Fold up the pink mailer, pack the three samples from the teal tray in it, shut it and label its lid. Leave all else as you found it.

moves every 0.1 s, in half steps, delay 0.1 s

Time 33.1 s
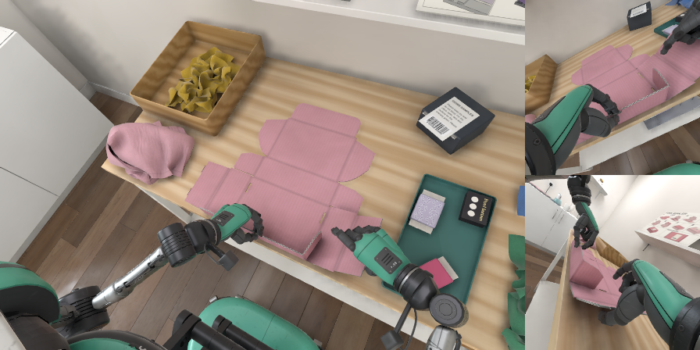C561 R510676292462582543446443561048t514504623i515590624m506544574r490541566l478540560e510660185 L460678300522597489453501412000t517456622i523444624m509444624r490457556l478458551e365668258

R449450530
R451446529t501502500
R453446527
R453448527t500502500
R453456527
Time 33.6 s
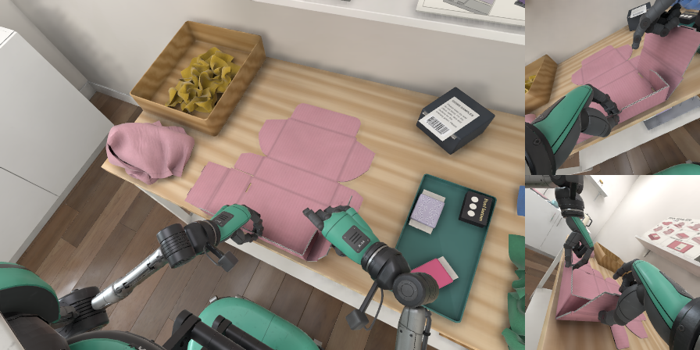C561 R497663300462582543446443562048t515504623i515590624m506544574r490541566l478540560e511661191 L460678300522597489453501412000t517456622i523444624m509444624r490457556l478458551e365668258

R458474525
R464490520
R468504518
R470512517t500502499
R472518517t499502499
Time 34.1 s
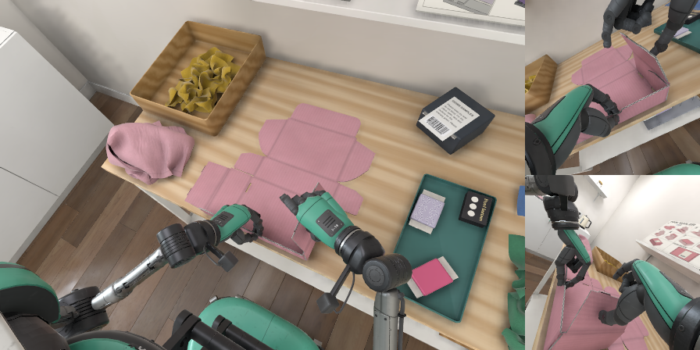C561 R487659305462582543446443562048t514504623i515590624m506544574r490541566l478540560e510662195 L460678300522597489453501412000t517456622i523444624m509444624r490457556l478458551e365668258

R474522517
R483516512
Rt500502500
R500504502
R500504502
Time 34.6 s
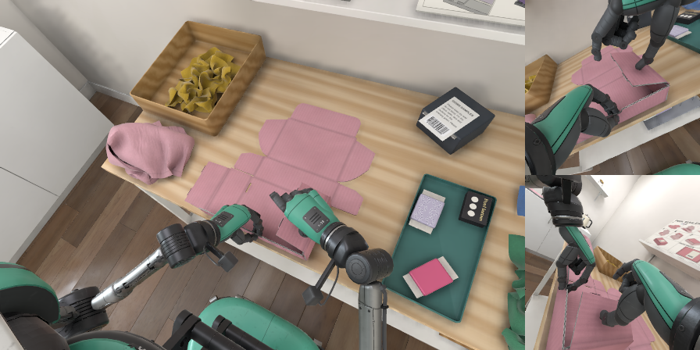C561 R483662307462582543446443562046t512506623i515590624m506544574r490541566l478540560e508663196 L460678300522597489453501412000t517456622i523444624m509444624r490457556l478458551e365668258

Rt500500501
R504500500
R522486483t500499501e505498489
R546470465500498500500t502499499i501499499e516492480
R564462459498496498500
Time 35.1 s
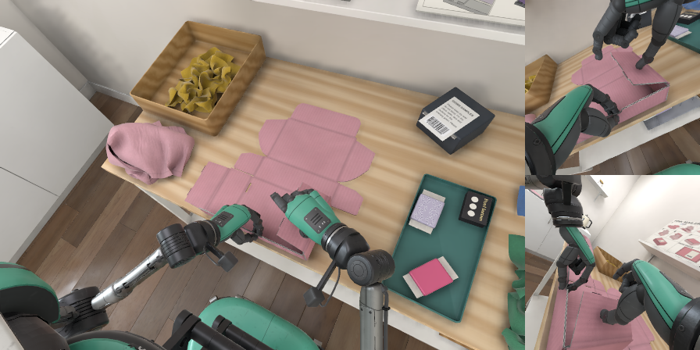C561 R486660305462582543446443562045t512506624i515590624m506544574r490541566l478540560e509662194 L460678300522597489453501412000t517456622i523444624m509444624r490457556l478458551e365668258

R573462466496494496500t502500498i500497496
R588466478491492493500t502503498i500498500
R600472493487490489500t501508501i500492500m500500498r500500499l500500499 Lt504476487i498512495m496513493
R598488517486488485500t501509500i500492500m500500497r500500497l500500498 L500510498t501491496i500504498m498504498
R587506541484488484500t501508499i501491498m500500497l500500497 L500508498t500501500i500499500m501500500
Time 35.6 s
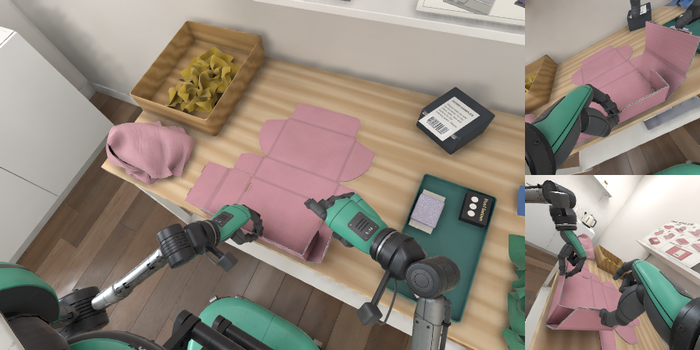C561 R507651299464587535439450561039t515510622i515583623m506544573r490541565l478540559e523654198 L461678300522597489453501412000t517456622i522444624m508444624r490457556l478458551e365668258

R572524567484488482500t500495498i500504496m500500502r500500501l501499501 L500504498t500501500i500499500m502499500
R559536582484490482500t500495493i500504492 L500500498
R547550583486490481500i499503492 L498496498t500499499i500499500m500499500
R538560572486490479500t500502491i500498492 L498492498t500501499i500496500m501497500
R517578548488492479500t500505491i500497493 L498492496t500507500i500493500m500494500r500502503l501502503
